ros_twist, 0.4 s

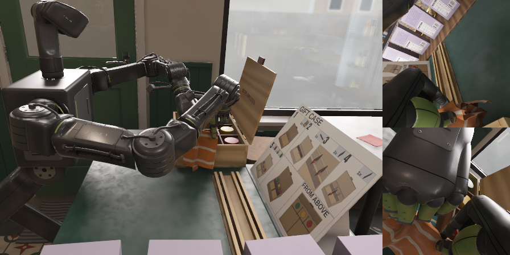R 530 -8 952, 3 6 -100, 4 100 6, 0, tips 14 37 125, 17 51 125, 6 45 63, -10 43 56, -22 42 51. L 452 -6 952, 28 -3 -96, -10 99 -6, 0, tips 14 -39 125, 16 -53 126, 7 -45 63, -11 -43 56, -22 -41 51. Base. Camera 368 -901 1347, 9 92 -38, 100 -8 4

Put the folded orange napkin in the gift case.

right_twist: {linear: {x: 0.000, y: 0.059, z: -0.029}, angular: {x: 0.00, y: 0.00, z: 0.00}}
right_gripper: {position: 0.000}
right_thumb: {thumb_x: 0.000, thumb_y: 0.000, thumb_z: 0.000}
right_index: {index_x: 0.000, index_y: 0.000, index_z: 0.000}
right_middle: {middle_x: 0.000, middle_y: 0.000, middle_z: 0.000}
right_ring: {ring_x: 0.000, ring_y: 0.000, ring_z: 0.000}
right_little: {little_x: 0.000, little_y: 0.000, little_z: 0.000}
left_twist: {linear: {x: 0.001, y: 0.064, z: -0.027}, angular: {x: 0.00, y: 0.00, z: 0.00}}
left_gripper: {position: 0.000}
left_thumb: {thumb_x: 0.000, thumb_y: 0.000, thumb_z: 0.000}
left_index: {index_x: 0.000, index_y: 0.000, index_z: 0.000}
left_middle: {middle_x: 0.000, middle_y: 0.000, middle_z: 0.000}
left_ring: {ring_x: 0.000, ring_y: 0.000, ring_z: 0.000}
left_little: {little_x: 0.000, little_y: 0.000, little_z: 0.000}
cmd_vel: {linear: {x: 0.000, y: 0.000}, angular: {z: 0.000}}
